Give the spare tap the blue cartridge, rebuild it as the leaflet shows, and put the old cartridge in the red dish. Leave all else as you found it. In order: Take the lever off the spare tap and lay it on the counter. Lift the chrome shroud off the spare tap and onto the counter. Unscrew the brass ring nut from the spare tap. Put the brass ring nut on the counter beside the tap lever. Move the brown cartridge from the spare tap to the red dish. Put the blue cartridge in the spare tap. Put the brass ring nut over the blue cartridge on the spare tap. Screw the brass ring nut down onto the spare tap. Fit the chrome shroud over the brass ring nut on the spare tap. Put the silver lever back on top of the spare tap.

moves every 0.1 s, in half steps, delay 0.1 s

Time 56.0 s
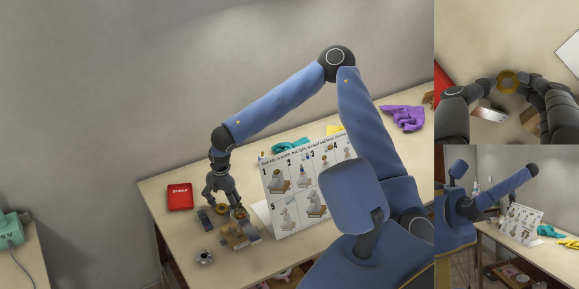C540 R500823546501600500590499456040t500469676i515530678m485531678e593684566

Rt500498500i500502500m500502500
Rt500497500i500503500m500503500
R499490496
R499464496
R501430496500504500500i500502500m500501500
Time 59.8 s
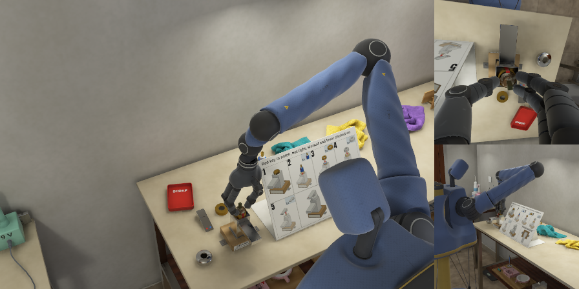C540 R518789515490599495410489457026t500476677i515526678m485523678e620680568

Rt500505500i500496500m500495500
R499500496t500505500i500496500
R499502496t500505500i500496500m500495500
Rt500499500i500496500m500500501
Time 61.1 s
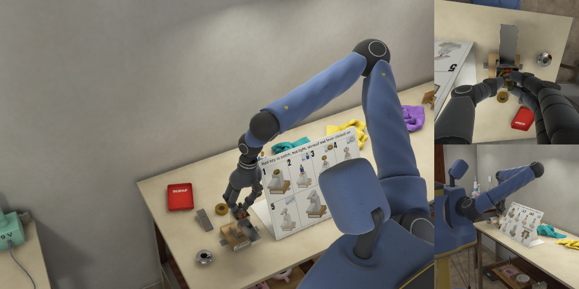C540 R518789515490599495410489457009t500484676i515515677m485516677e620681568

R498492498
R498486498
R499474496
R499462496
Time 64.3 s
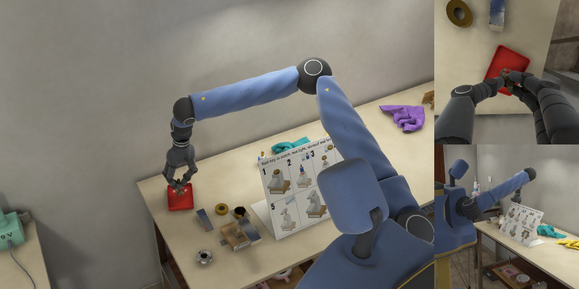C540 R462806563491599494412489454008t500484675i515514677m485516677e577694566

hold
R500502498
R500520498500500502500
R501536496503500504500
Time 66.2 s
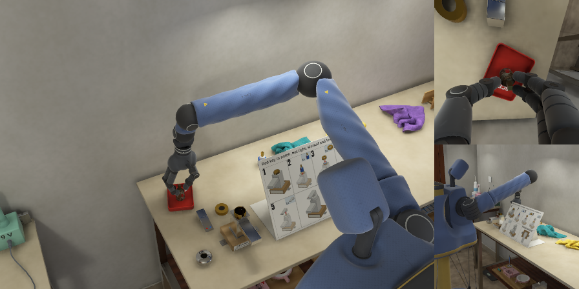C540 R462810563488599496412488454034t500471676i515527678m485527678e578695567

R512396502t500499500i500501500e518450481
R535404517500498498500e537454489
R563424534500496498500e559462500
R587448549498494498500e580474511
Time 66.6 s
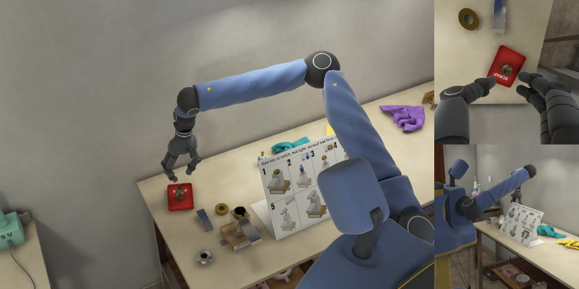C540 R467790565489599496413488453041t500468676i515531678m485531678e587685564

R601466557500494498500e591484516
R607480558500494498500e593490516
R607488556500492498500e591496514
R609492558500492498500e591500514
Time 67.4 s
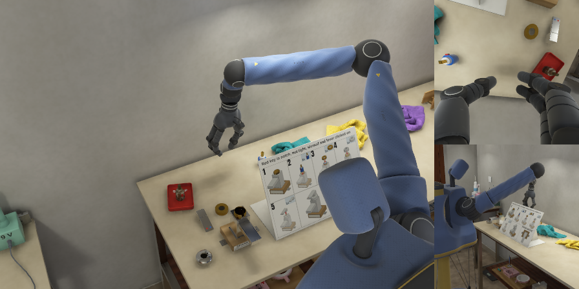C540 R511785590489599494418488444040t500468676i515531678m485531678e628682570

R607514558502492498500e577514506
R607520558500492498500e573520504
R602526555500494498500e569524505
R589536548502496498500e557528506
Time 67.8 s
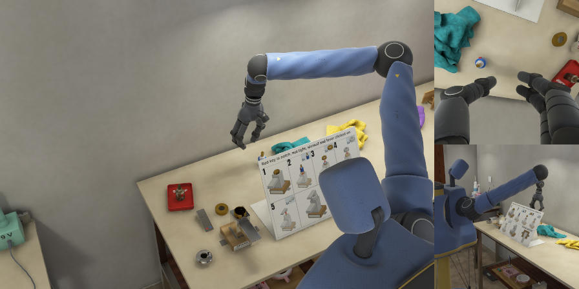C540 R533789603490599493421488440040t500468676i515531678m485531678e645686570

R572542539e544528508
R541550521
R515548506
R502530498
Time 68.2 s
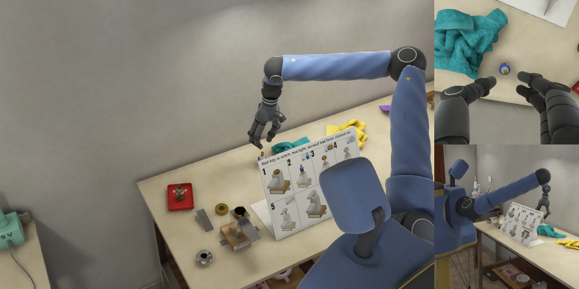C540 R546798610491599494422489439040t500468676i515531678m485531678e651691572

hold
R499496496
R499496496
hold
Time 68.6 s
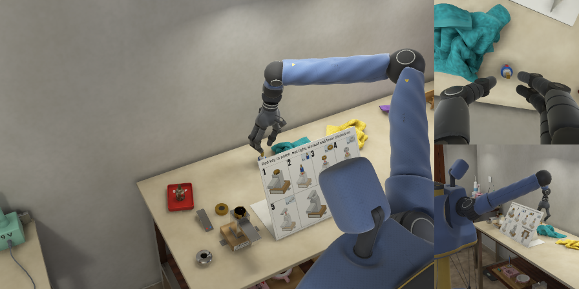C540 R546801610491599494422490439040t500468676i515531678m485531678e652692572

hold
R497518496500498500500t500501500i500499500m500499500
R495536495500496500500t500506499i500495499m500495499
R497548494t500502500i500498500m500498500
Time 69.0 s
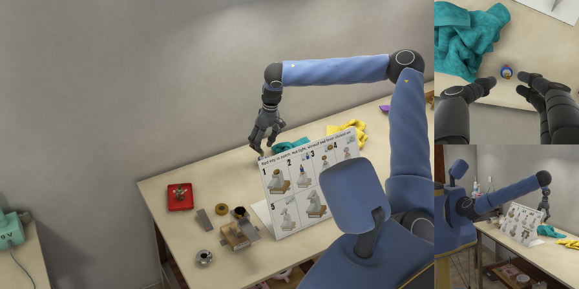C540 R545805610492599494422490438038t500470676i515529678m485530678e651694573

R497542496500498500500t500507498i500494499m500494499e491522511
R499532496t500497501i500502501m500501501e493514507
R499520496t500497501
R499508496500500500500
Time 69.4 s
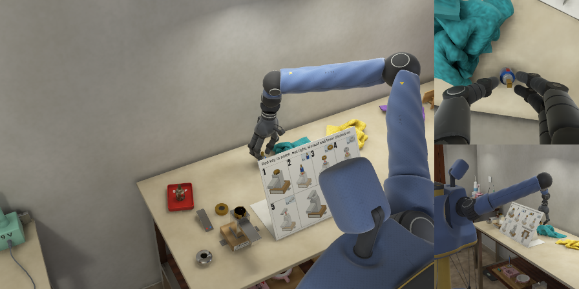C540 R545813610492599494423490437035t500471676i515528678m485528678e650697575

hold
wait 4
R501496496
hold
R500496498
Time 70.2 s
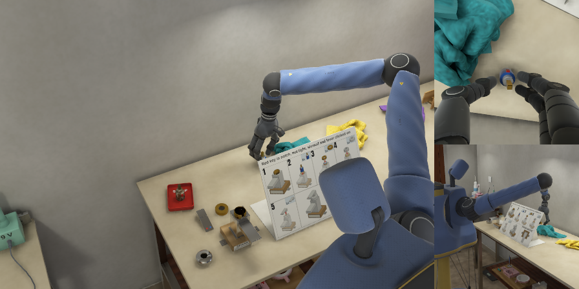C540 R545813610492599493423490437037t500469677i515529678m485529678e650697575

hold
hold
Rt500505500i500494500m500495500
R499500496
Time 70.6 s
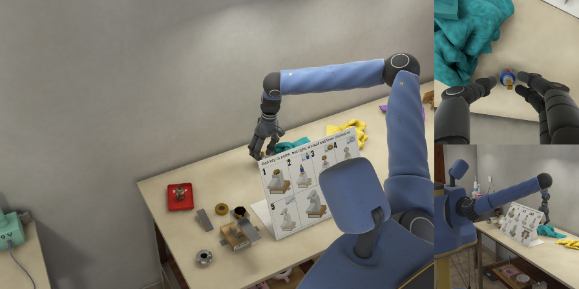C540 R545813610492599493423490437037t500470677i515529678m485529678e650697575

Rt500505500i500494500m500495500
R500498498t500505500i500494500m500495500
Rt500505500i500494500m500495500
Rt500505500i500494500m500495500
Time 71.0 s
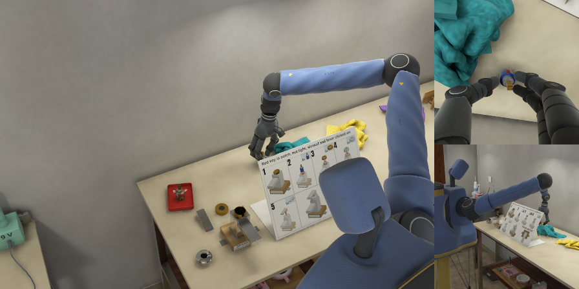C540 R545814610492599493423490437024t500476677i515522678m485523678e650697575

R499500496t500505500i500494500m500495500e501514506
R499502496t500505500i500494500m500495500e501522510
Rt500505500i500494500m500495500e501518508
R500500498t500506498i500494498m500495498
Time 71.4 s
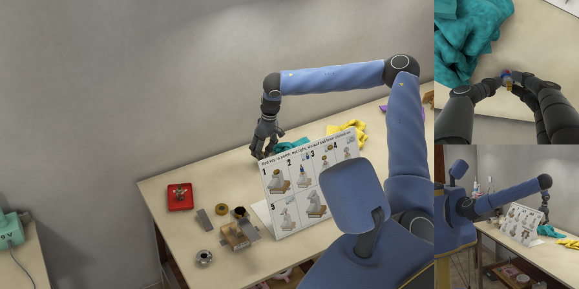C540 R545814610492599493423489437014t500481677i515516679m485518679e650699576

Rt500520490i500484492m500484493
Rt500533481i500474486m500474487
Rt500535478i500472485m500472485
Rt500535479i500472486m500471485
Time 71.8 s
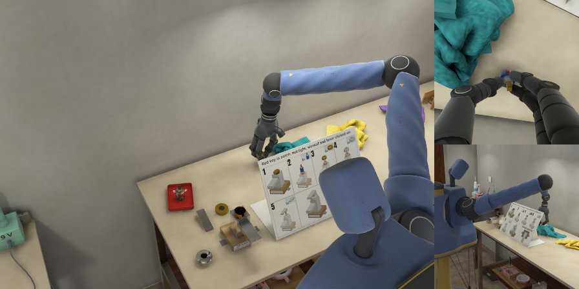C540 R545814610492599493423489437008t500484676i515513677m485516678e650699576

Rt500534480i500473487m500471486
hold
hold
R500468498
R495440495
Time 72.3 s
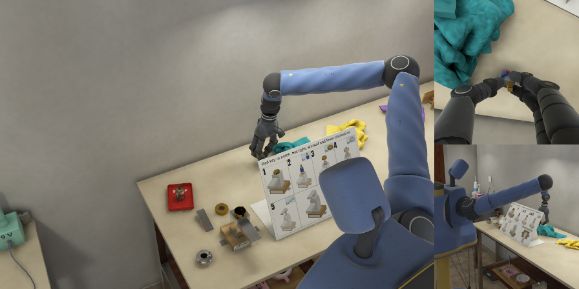C540 R545814610492599493423489437008t500484675i515513677m485516677e651699576

R475426481500502500500
R455432466
R432434447500504500500e452464490
R422434432500506500500e446462489
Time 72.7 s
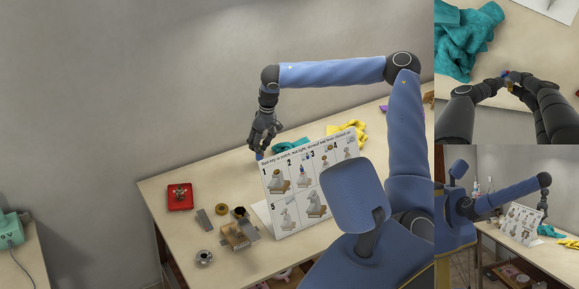C540 R539800606491599493422489438008t500484675i515513677m485516677e646692573

R422434418500506500500e446464489
R427436411500508500500e450468489
R435440406500508500500
R440438401500508500500
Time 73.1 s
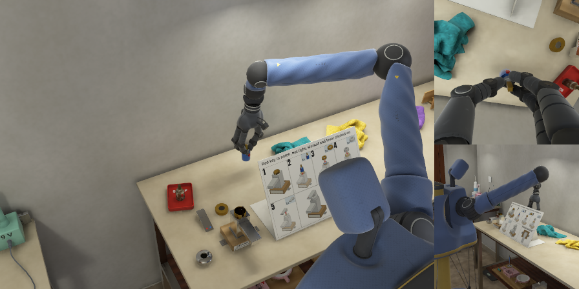C540 R524787589491599495419490442008t500484675i515513677m485516677e636684570

R447440396498508500500e466468485
R455442393498508500500e469442466
R464446388498508500500e475440463
R474446382498508500500e482456470
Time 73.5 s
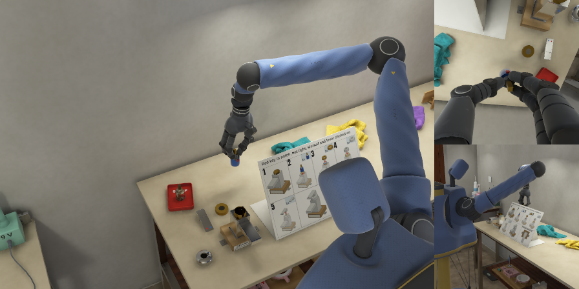C540 R513776567491600495416490447008t500484675i515513677m485516677e629672563

R484450381498508500500e489472479
R494456380498508500500e494476483
R503462376498508500500e500480484
R513470375498508500500e502482486
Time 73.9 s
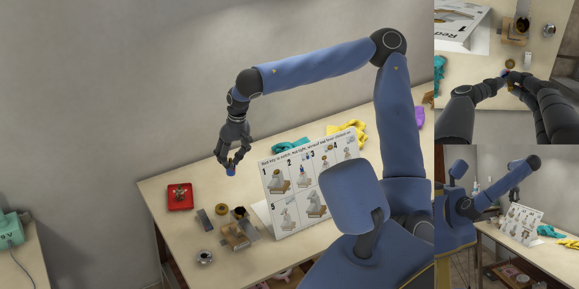C540 R511766543491599496413490452008t500484675i515513677m485516677e627666559

R524486378498506500500e507490491
R529504389498504500500e506498499
R527532420498504498500e499514510
R520552451e495526521
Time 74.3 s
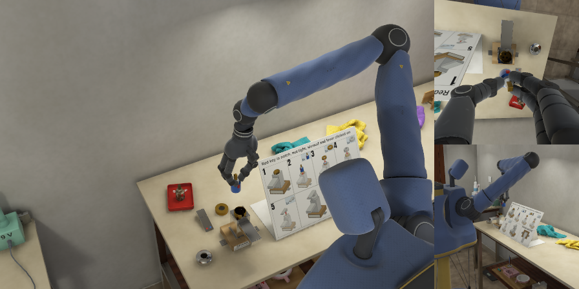C540 R516765519490599497411490456008t500484675i515513677m485516677e627664557

R507560479t500533481m500470485e492532527
R501552492e491530525
R501530496498500500500e498522516
R501510496
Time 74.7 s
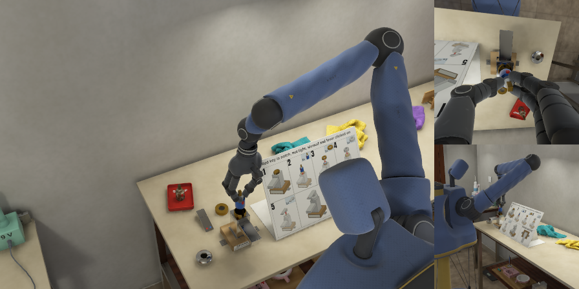C540 R517777515491600496410490457008t500484675i515513677m485516677e624668561

hold
hold
hold
hold
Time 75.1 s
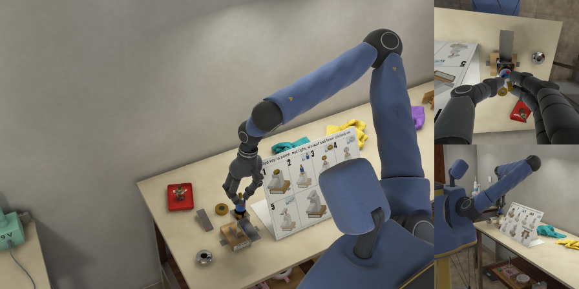C540 R518777515491599496410490457008t500484675i515513677m485516677e624669561

hold
R498498498
hold
hold
hold
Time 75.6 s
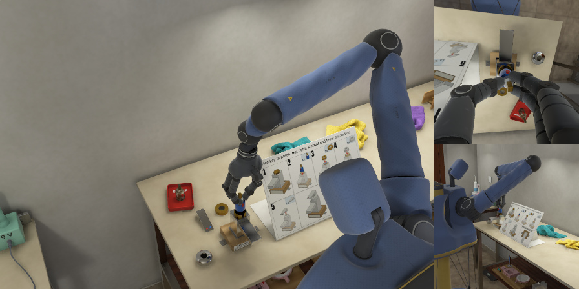C540 R517777515491599495410490457008t500484675i515513677m485516677e624669561

R501504496500502502500
R503510495499504504500
R501514496499504504500
R499514496
R499516496
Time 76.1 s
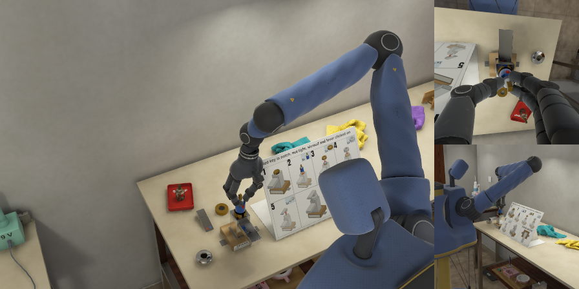C540 R518780515488599495410487459008t500484675i515513677m485516677e625672563

R499518496500500502500
R500522498
R500532498500500500500
R500538498e487518512
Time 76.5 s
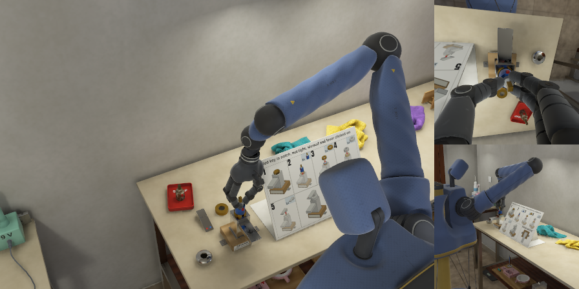C540 R518783515487599495410486459008t500484675i515513677m485516677e625674564

R500542498e489518512
R499540496
R499538496
R499528496501500496500
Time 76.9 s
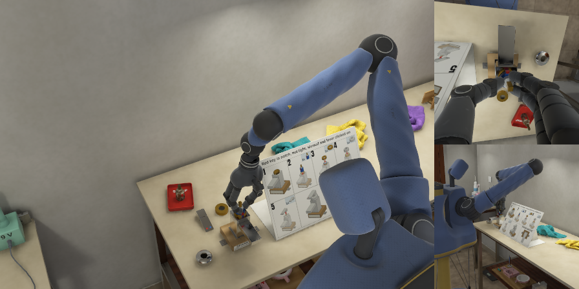C540 R518789515488599495410487460008t500485675i515513677m485516677e623676566

R497528496505500491500t500533481i500472486m500471486
R495530497504500487500
R497530496504500487500
hold
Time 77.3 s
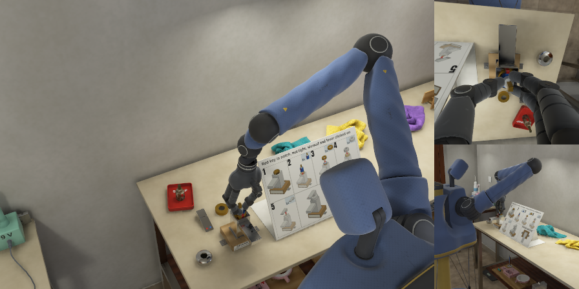C540 R517789515493600497409493459008t500484675i515513677m485516677e616673563

R500530498
hold
hold
R500516498t500518492i500486495m500485495
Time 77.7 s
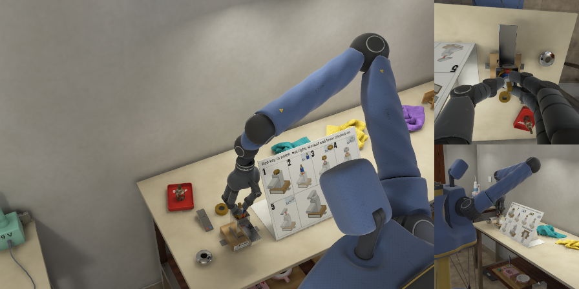C540 R517789515494600498409494459008t500484675i515512676m485516677e615673563

R500504498t500500501i500499500m500499500
R500500498t500499500i500501500m500501500
Rt500498499i500503500m500503500
Rt500498499i500504500m500504500
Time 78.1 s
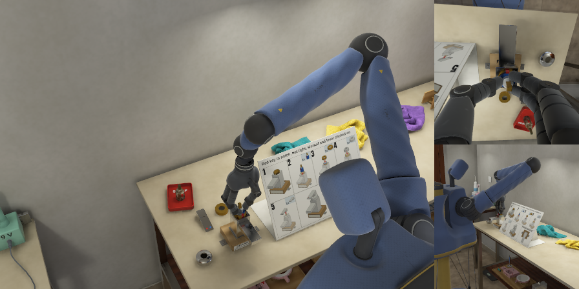C540 R517789515495600498409495459012t500481676i515514677m485517677e615673563

R501494496t500492500i500512501m500509501
R500462498t500480501i500524501m500520501e514478486
R500428498i500525501m500522501e527460474
R498400500502488500500i500515500m500513500e534452467
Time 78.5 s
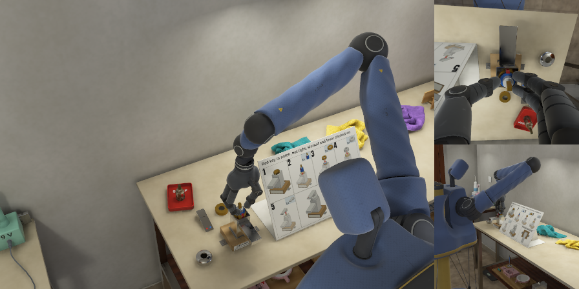C540 R517785515495600498409495459039t500468676i515530678m485530678e618668560

R493400507500474500500i500505500e530456468
R481432527500456498500
R474478546502442498500e492484487
R469518555502430498500e478490489
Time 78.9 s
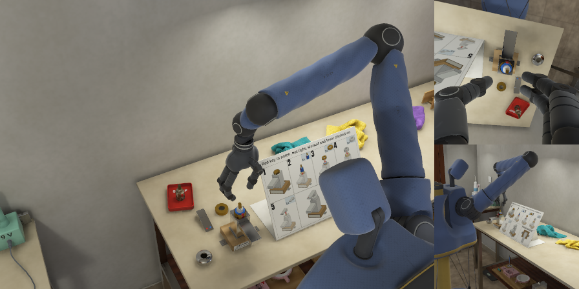C540 R515768519496600497421495440056t500460676i515539678m485539678e620661555

R469536555502420498500e473496494
R473544550502414500500e468504500
R474548546502410502500e466510505
R478550543504410501500e466510505
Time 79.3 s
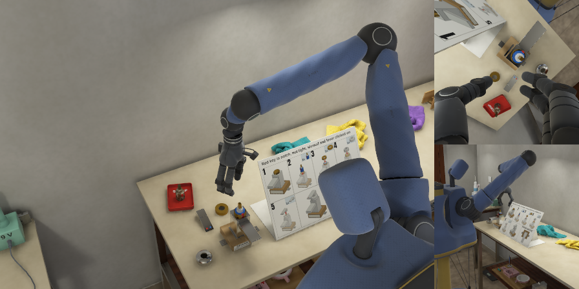C540 R509776530499600496467496406056t500460676i515539678m485539678e614661554

R479554539504408501500e462512505
R479558537504406501500e462512503
R479562537502406502500e462514505
R479568537502404502500e463518507
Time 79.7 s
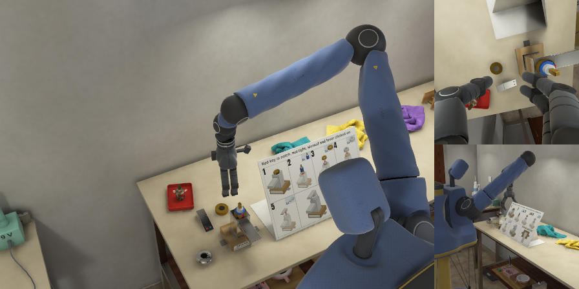C540 R505788539501600498533498406056t500460676i515539678m485539678e605663554

R482580533503404504500e459524512
R485598526503406504500e456534518
R490594515503432504500e463540521
R497580505502468502500e476552532
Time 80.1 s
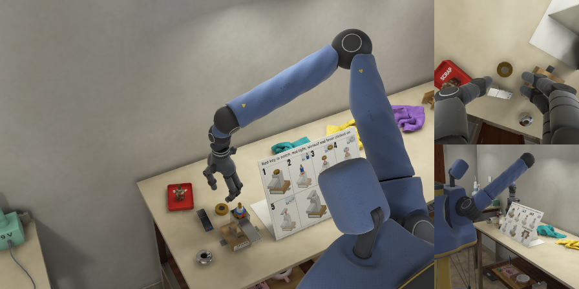C540 R501806546501600499584499446056t500460676i515539678m485539678e596668556

R500548498502490502500e492546531
hold
hold
hold
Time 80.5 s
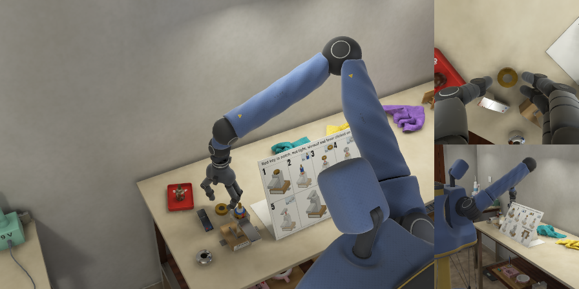C540 R501815547500600500589500454056t500460676i515539678m485539678e595674560

hold
hold
R499522496
R499542494500502500500
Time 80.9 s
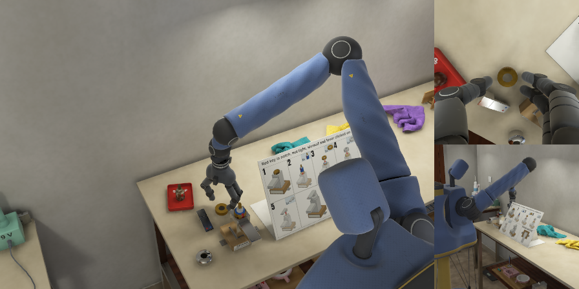C540 R500815547500600500588500453056t500460676i515539678m485539678e595675561

R497542494
R497528496
R499512496
hold
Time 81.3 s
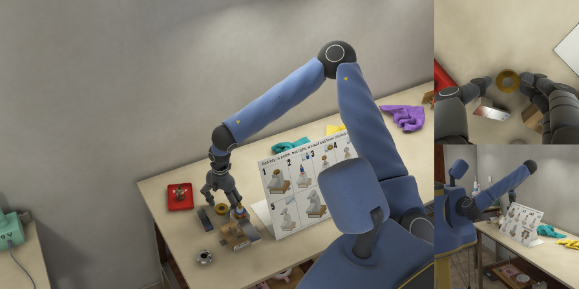C540 R500823546500600500588500453056t500460676i515539678m485539678e592679563

hold
Rt500503500i500496500m500496500
Rt500511500i500489500m500489500
Ri500489500m500489500
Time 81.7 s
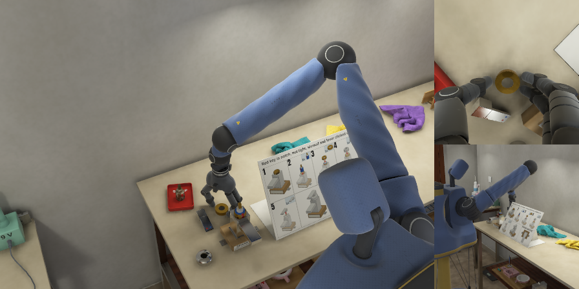C540 R500823546500600500588500453053t500462676i515537678m485537678e592679563

Rt500506501i500494501m500494501
Rt500502499i500499499m500498499
Rt500510496i500494497m500492497
Rt500518494i500488496m500487496
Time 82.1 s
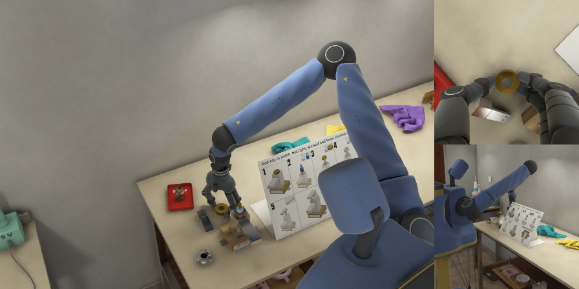C540 R500823546500600500588500453042t500467677i515531678m485532678e592679563

Rm500487496
R500492498t500518495i500487497m500485496
R500468498i500486497m500484496
R499436496500494500500e518464481
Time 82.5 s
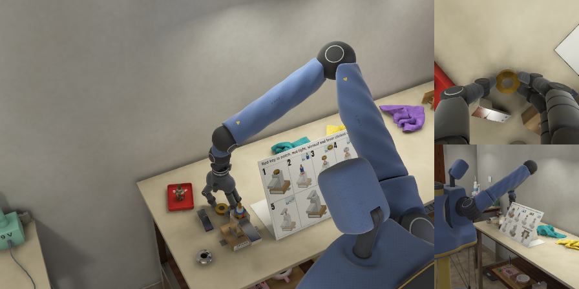C540 R500822546500600500588500453040t500469676i515530677m485532678e593678562

R501406492500470500500e525438464
R502392488500442500500e528428454
R507398481500420500500e527428450
R511414474500410500500e524436452
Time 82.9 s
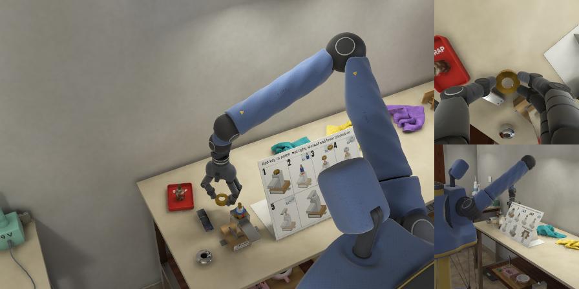C540 R501803545499600500598501479040t500469676i515530678m485531678e599663553

R514428468500406498500e522442453
R515436464500404498500e522446455
R518444457500404500500e524450454
R520446455498406500500e527458462
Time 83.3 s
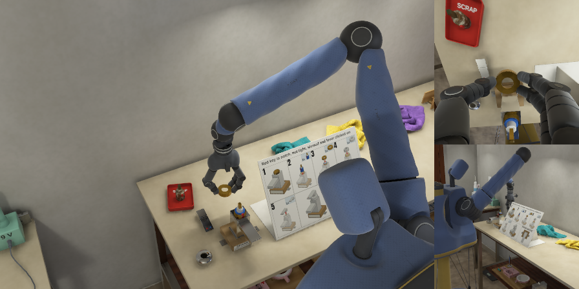C540 R504789538500600501589500546039t500469676i515530678m485531678e605651543

R523452450498404498500e532480485
R523452446500404498500e533484487
R526458440500404500500e531472474
R529458433500408500500e531462459
